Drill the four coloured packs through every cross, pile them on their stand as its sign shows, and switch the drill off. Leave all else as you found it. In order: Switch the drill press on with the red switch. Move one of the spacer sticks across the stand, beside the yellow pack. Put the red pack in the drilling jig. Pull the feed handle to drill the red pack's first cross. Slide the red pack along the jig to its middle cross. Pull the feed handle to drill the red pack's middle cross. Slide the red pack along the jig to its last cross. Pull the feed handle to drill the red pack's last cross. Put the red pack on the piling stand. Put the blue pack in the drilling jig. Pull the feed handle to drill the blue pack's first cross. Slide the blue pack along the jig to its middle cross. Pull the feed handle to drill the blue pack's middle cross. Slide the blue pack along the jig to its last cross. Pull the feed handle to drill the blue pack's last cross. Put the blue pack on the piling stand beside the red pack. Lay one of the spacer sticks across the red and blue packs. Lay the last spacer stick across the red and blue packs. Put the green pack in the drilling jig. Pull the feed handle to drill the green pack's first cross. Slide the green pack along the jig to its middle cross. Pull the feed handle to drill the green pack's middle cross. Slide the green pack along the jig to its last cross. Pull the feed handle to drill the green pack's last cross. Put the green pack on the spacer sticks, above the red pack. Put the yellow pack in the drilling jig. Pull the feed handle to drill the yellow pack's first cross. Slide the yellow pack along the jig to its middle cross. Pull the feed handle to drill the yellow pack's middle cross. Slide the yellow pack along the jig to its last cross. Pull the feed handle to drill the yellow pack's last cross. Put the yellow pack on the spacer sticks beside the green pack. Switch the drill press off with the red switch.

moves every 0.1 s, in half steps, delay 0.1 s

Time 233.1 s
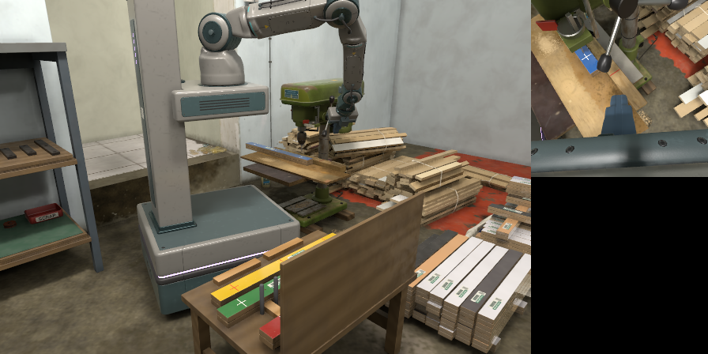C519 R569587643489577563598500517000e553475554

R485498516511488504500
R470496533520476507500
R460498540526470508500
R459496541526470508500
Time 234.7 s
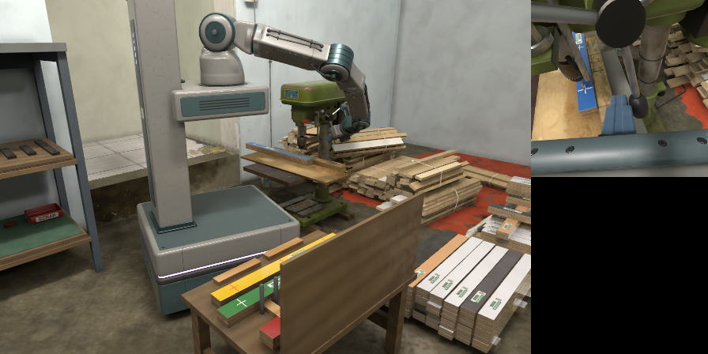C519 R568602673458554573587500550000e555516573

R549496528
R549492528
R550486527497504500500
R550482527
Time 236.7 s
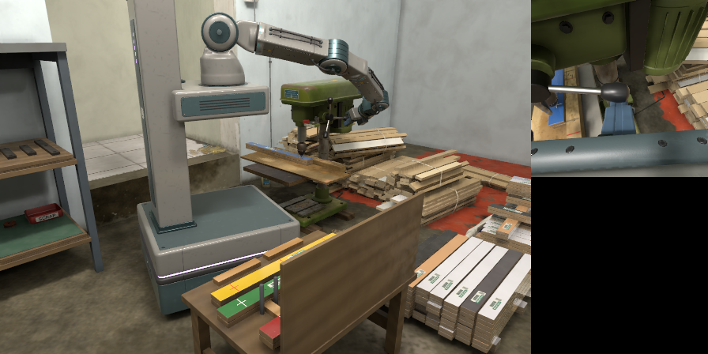C519 R588587685459555573587500549000e555511591

R471554482
R446574468
R429562459
R411538452
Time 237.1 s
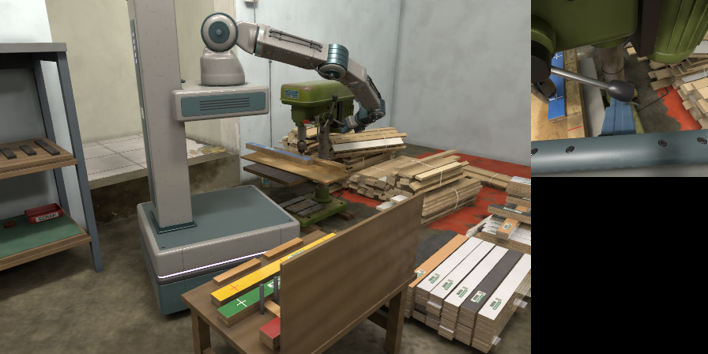C519 R582599680460555573588500548000e555517583

R401510449
R406482445
R412464443
R432450453
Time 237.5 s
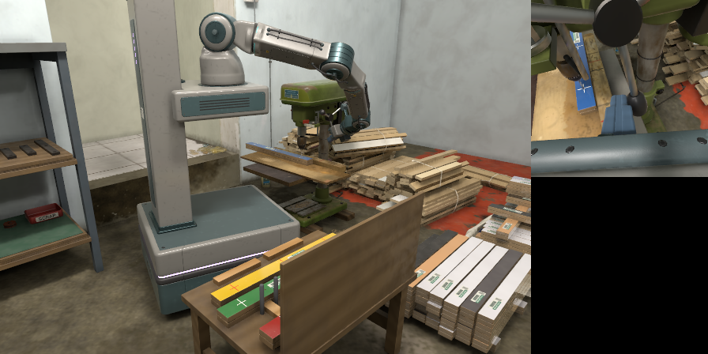C519 R566601670460555573588500548000e555513569

R454446459
R478446461
R496448458
R506458448496500498500
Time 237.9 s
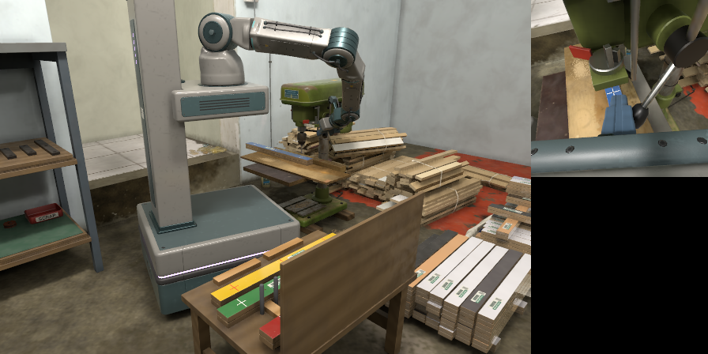C519 R554592662459555573587500549000e554503557

R492474443490500497500
R462500443480500493500
R433520445468498491500
R416530448464496489500
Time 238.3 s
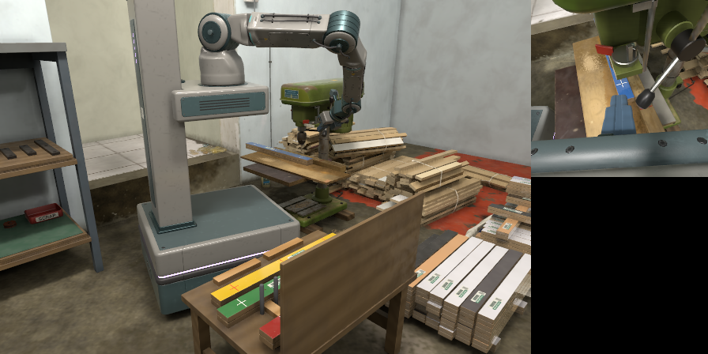C519 R550587649462563567588502548000e554487551

R414532449462498489500
R413532451463498488500
R411530459462496486500
R407528480465494484500
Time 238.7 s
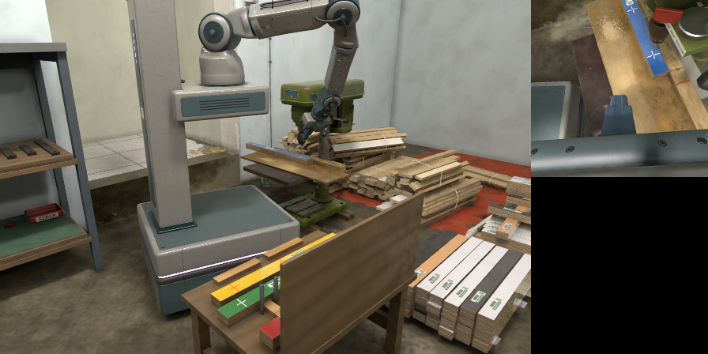C519 R532594639467581548587508548000e555470568

R405526507470492483500
R410520537477490482500
R420516563484488482500
R429512581490488483500e441490675
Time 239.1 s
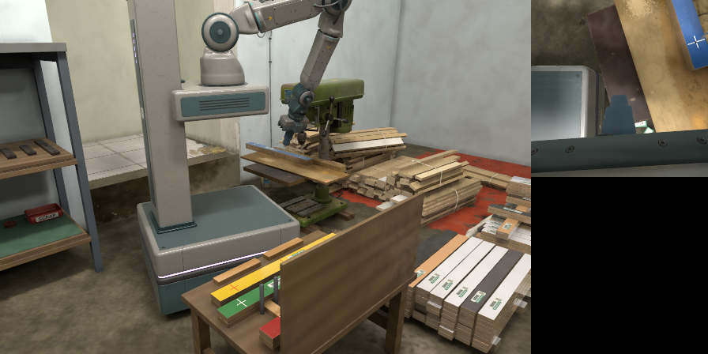C519 R516599641474592531586507551000e553464596

R432510586494488485500e428496657
R435508589496486485500e412492649
R433508591496486485500e396490641
R433508591495488484500e383490631
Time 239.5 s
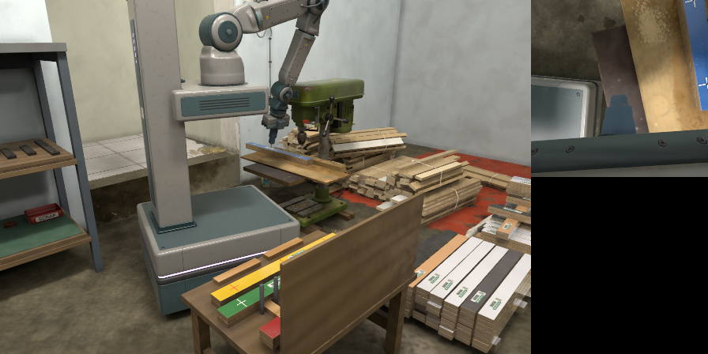C519 R500601660484596523581500559000e533462638

R437510590495488484500e369490619
R441510592494488485500e355490607
R448514594492488486500
R465516599491490484500
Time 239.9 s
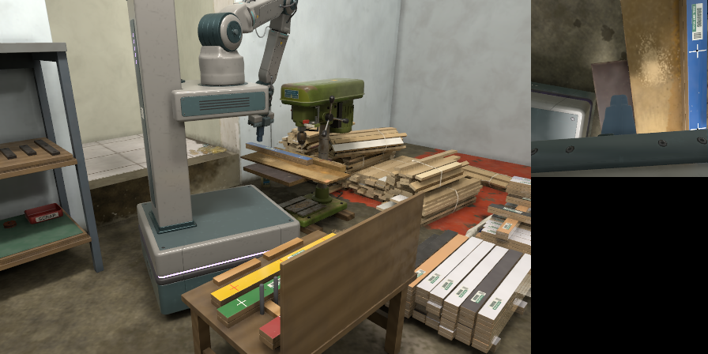C519 R489603676491598519576494565000e512461655

R489522601489492486500
R517526600487496490500
R543528593484500492500
R563530583484504495500
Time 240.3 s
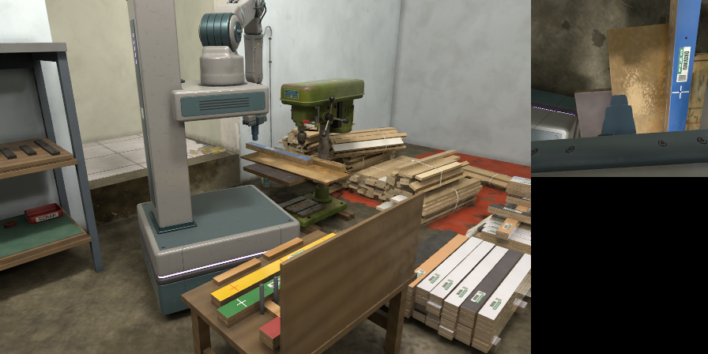C519 R486608697499599511572493569000e482464669

R571530574484506495500
R571528561486506495500
R559522551489504496500
R537512530
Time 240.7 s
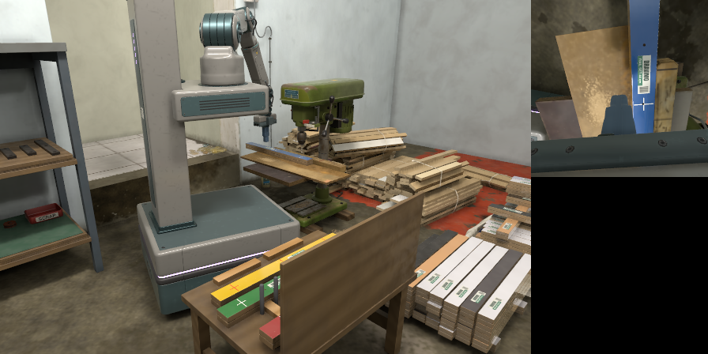C519 R499614713503600499574499567000e474480674

hold
hold
R500500500500500500500
hold
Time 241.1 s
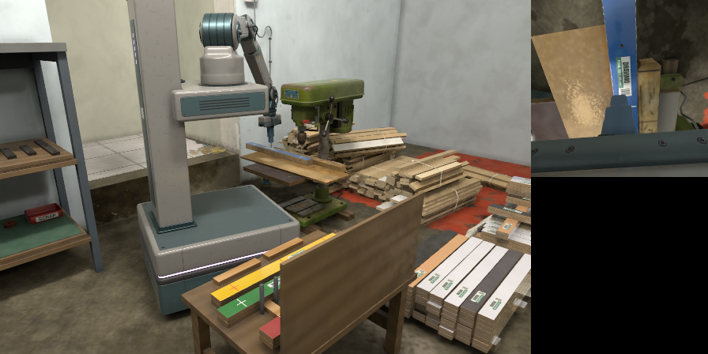C519 R504615716504600496575500567000e475486674

hold
hold
hold
hold
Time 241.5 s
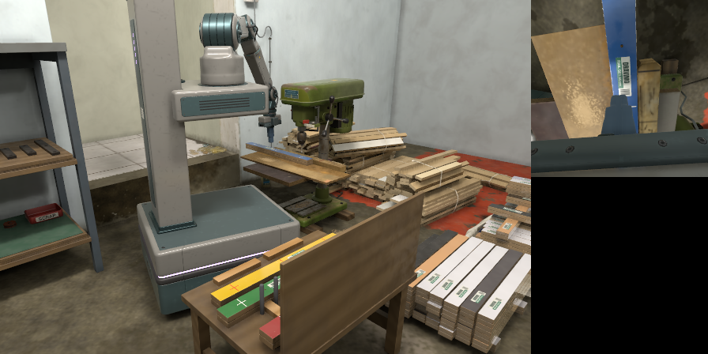C519 R504615717504600496575500567000e475486674

hold
hold
hold
hold
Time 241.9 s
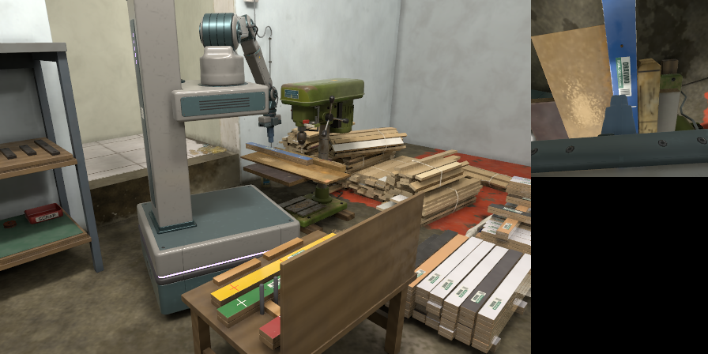C519 R504615717504600496575500567000e475486674

hold
R500500500500500500540
R500500500500500500540
R499500498500500500540
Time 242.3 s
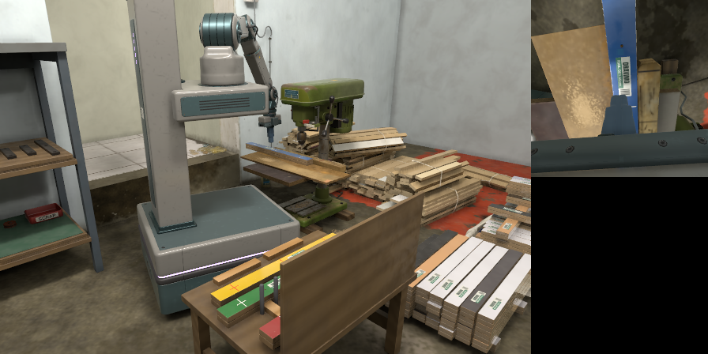C519 R504615717504600496575500567000e475486674

R499500498500500500522
R500500500
hold
R504506499
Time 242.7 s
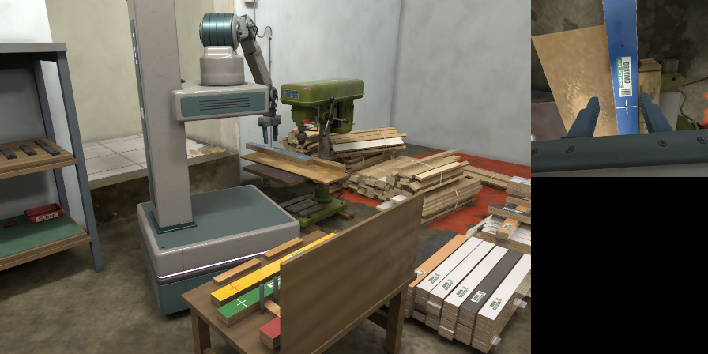C519 R504615716504600496575500567053e475486674

R510524497e504528502
R515538496
R515540496500502500500
R512534499
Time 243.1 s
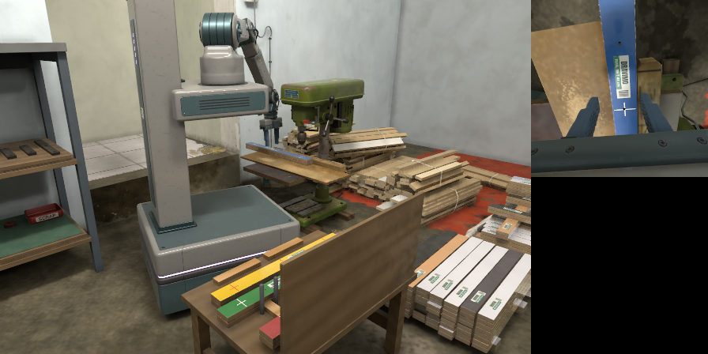C519 R505620716504600496575500567053e476491674

R504526499
R499518498
R491508492
R484502485
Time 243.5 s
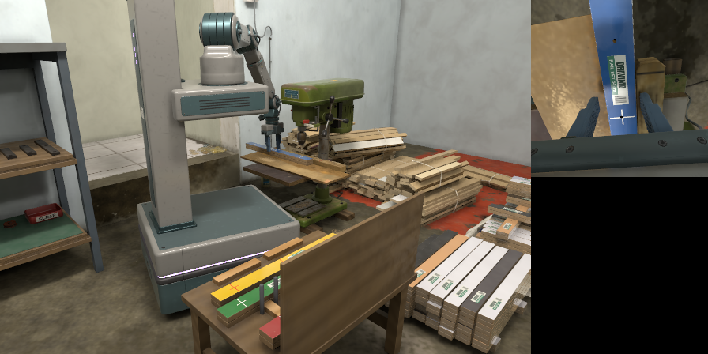C519 R507625716504600496575500566053e477496674

R477502480
R478504481
R486512488
R496518495
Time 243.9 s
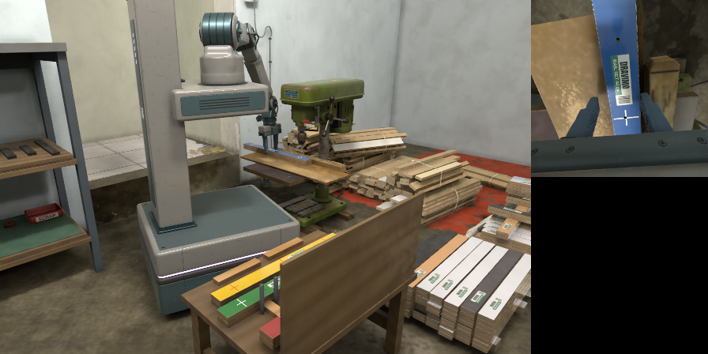C519 R503626713504600496575500566053e476494674

R502522499
R500518500
hold
hold
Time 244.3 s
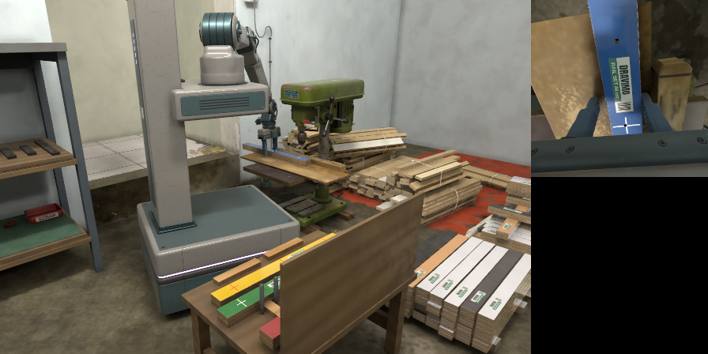C519 R503630712504600496575500566053e476498674

hold
hold
hold
hold
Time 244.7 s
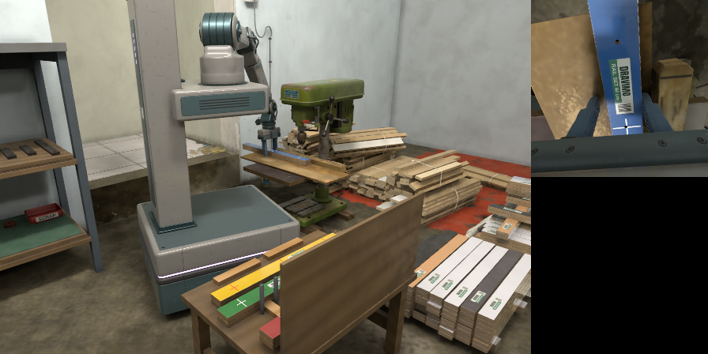C519 R503630712504600496575500566053e476498674

hold
hold
hold
hold
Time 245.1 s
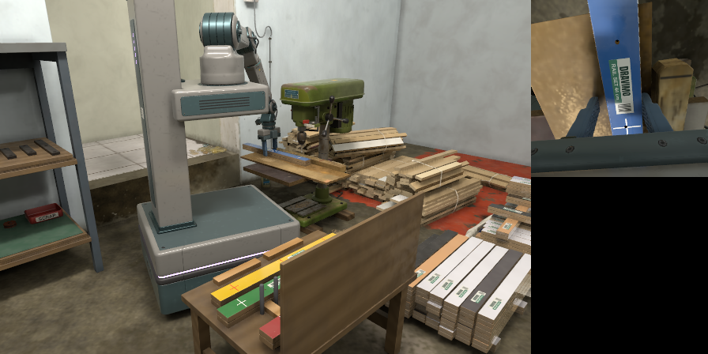C519 R503630712504600496575500566053e476498674

hold
R502500499500500500460
R502500499500500500460
R500500500500500500490
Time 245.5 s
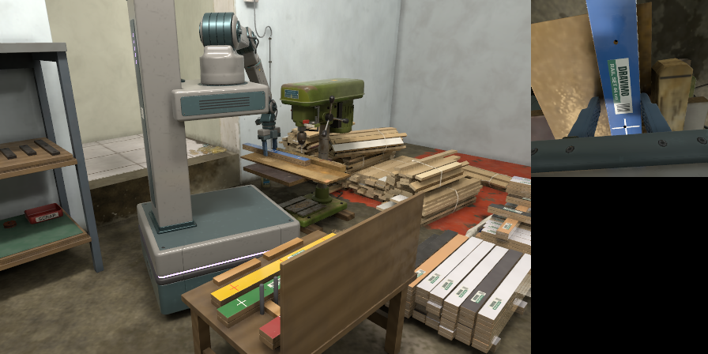C519 R503630712504600496575500566040e476498674

R500500500500500500490
R492496493500500500490
R470486467
R449474439
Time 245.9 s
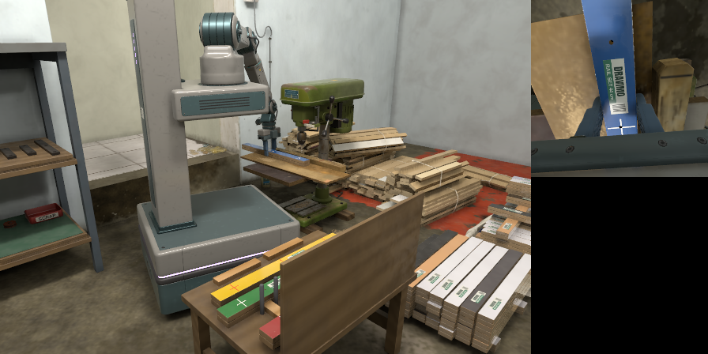C519 R502630712503600496575501566040e476497674

R443464418
R451466409
R465472411
R479480426
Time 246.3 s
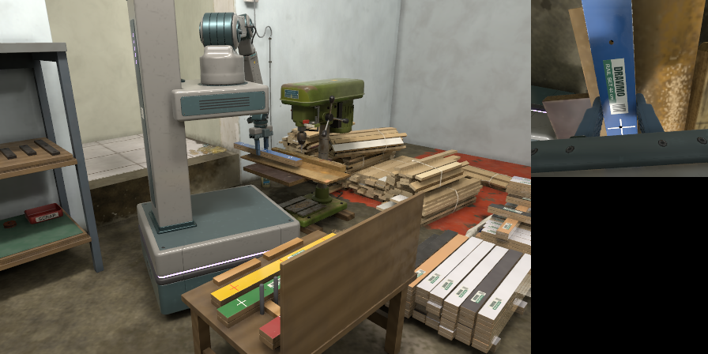C519 R492624696504600496575500566040e473483674

R493490458
R499496486500498500500
hold
hold
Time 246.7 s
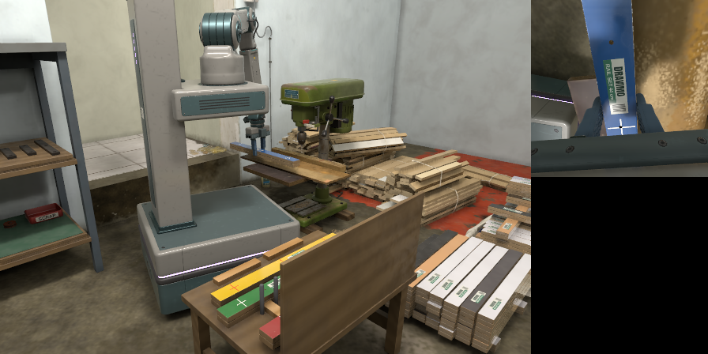C519 R489622686503600496574500567040e476478673

hold
R500498500
hold
hold
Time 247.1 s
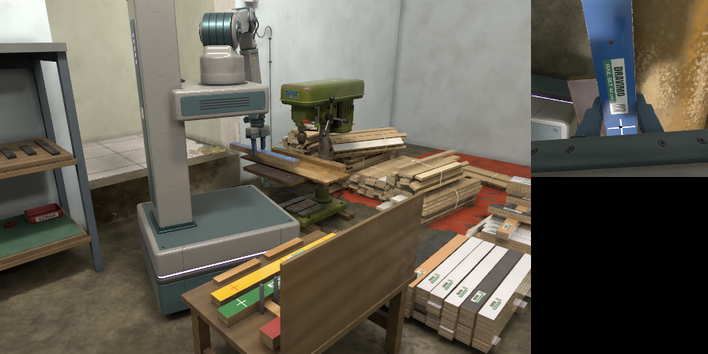C519 R489622687503600496574500567040e476478673

hold
hold
hold
hold
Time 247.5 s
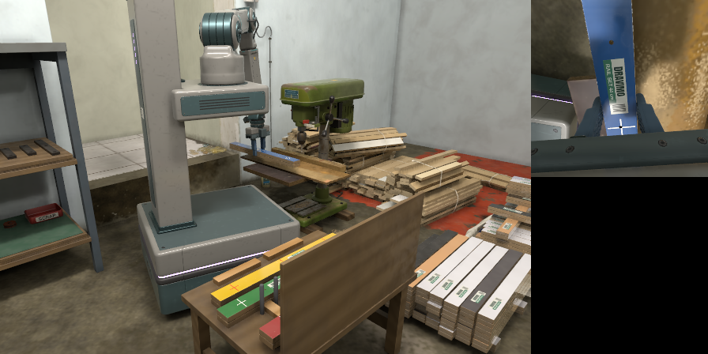C519 R489622687503600496574500567040e476478673

R501490462500502500500
R504484422
R519480396499504498500
R535482396497506500500
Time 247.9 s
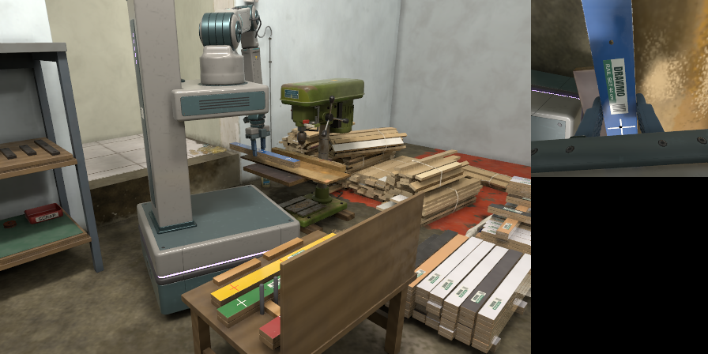C519 R489621679503600497575500566040e481475672

R553484400498510501500
R565486406498510501500e615490453
R571486409500510500500e613492445
R573486410499510498500e609492438
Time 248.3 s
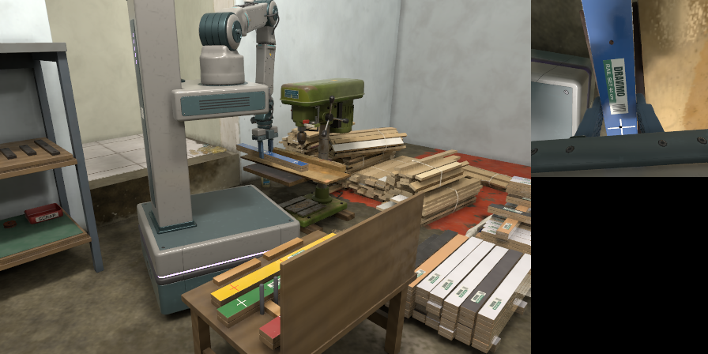C519 R499618659503600496579500562040e501472665

R574486412499512498500e599490435
R573486410497512500500e590494430
R569488408498512501500e585494423
R566488405500514500500e580490420
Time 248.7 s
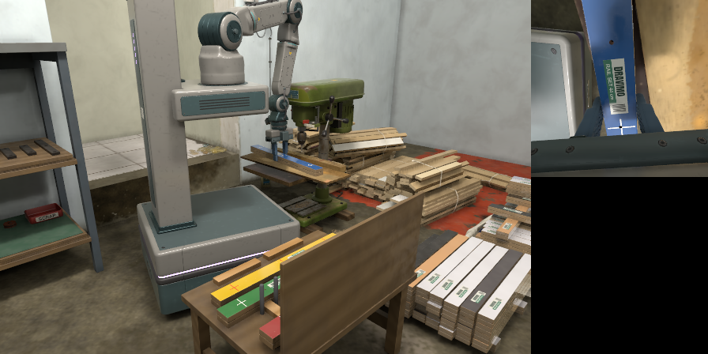C519 R514616640503600495583500556040e523470651

R559488403499516498500e575494413
R553488397499518498500e570494407
R546488395500518500500e564492402
R541490391500520500500e559494395
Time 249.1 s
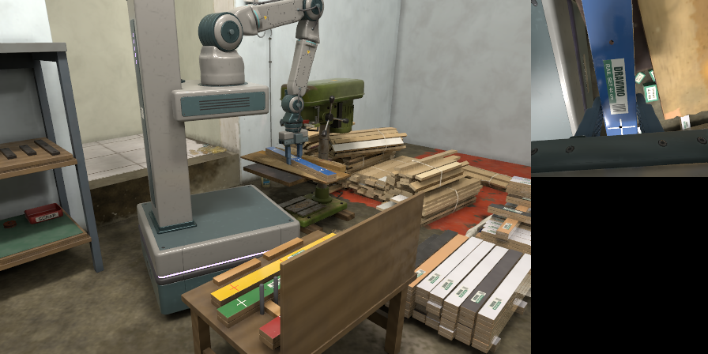C519 R527614620503600495588500547040e539469632

R533492390499522498500
R526492388497522500500
R517492387498524501500
R512492386500526500500
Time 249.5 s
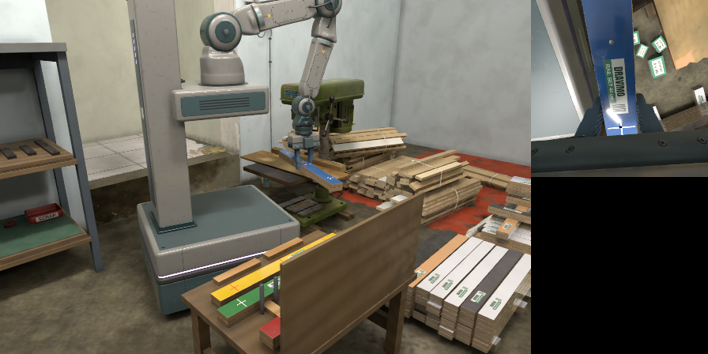C519 R534612598502600495594500533040e550468610

R505494386499528498500
R498494384499528498500
R492496383498528501500
R488496384500528500500e494496362
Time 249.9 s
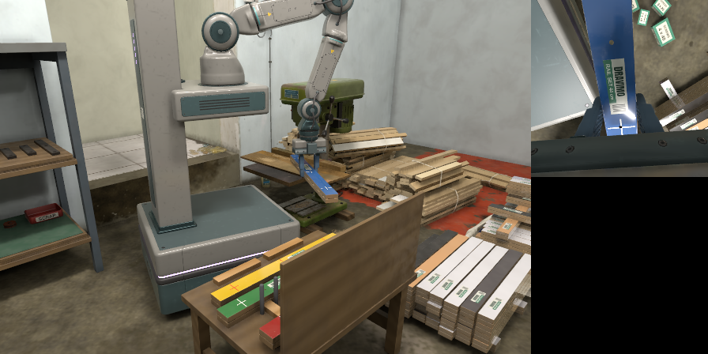C519 R535611571501600495599500512040e555468578

R487496387499528498500
R486496385499530498500
R487496387498530501500
R486496385498530501500
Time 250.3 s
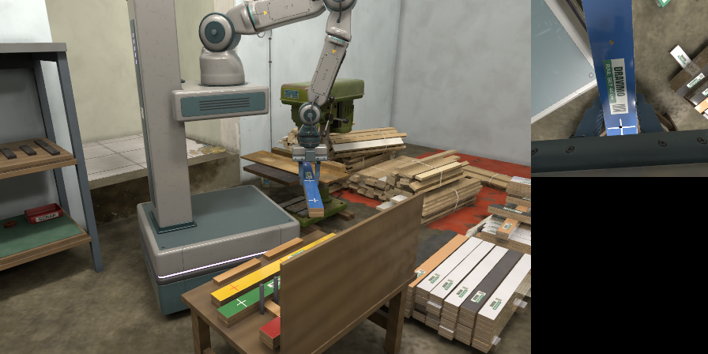C519 R532611551500600495600499494040e552467557

R486496385498528501500
R486496385500528500500
R487496387499528498500
R487496387497530500500
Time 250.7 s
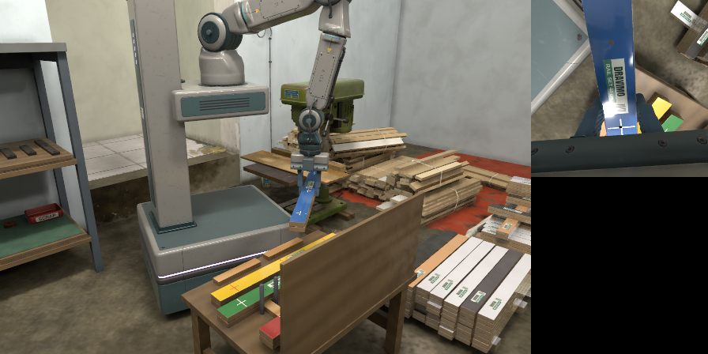C519 R529611527498600495596500473040e542465534

R487496387498530501500
R486496385500530500500
R486496385499528498500
R489496386497528500500
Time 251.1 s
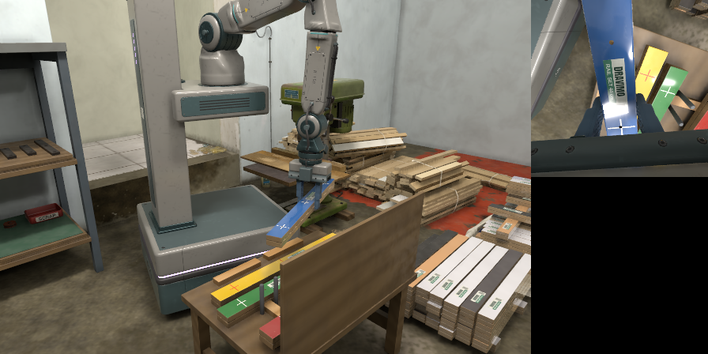C519 R527610504497600496588500453040e528465515

R495500386498528501500
R499504386500526500500
R509510388499524498500e453536458
R517512390497520500500e468548467
